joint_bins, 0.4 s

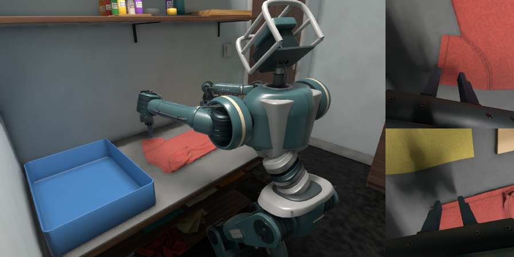R joints 83 11 -81 53 -99 95 -59, 583 -89 44, -5 -2 -100, -98 -18 5, 34. L joints 98 32 -111 56 -75 81 -89, 600 290 49, -2 1 -100, -94 35 2, 34. Torso joints 279. Base. Camera -517 669 570, 80 -46 -40, -51 -86 -4

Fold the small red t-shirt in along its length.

130 113 127 104 126 125 116 86 124 124 128 110 131 129 162 85 128 128 128 128
